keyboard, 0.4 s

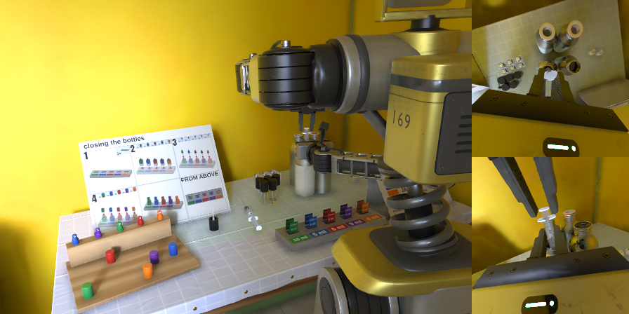R 227 347 1182, -5 1 100, 100 0 5, 15. L 225 297 1186, 4 94 34, 99 0 -12, 24. Base. Camera 1293, -1 31 95, 100 4 0

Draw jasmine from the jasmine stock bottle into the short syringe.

R> f1 x15 L> f2 x15
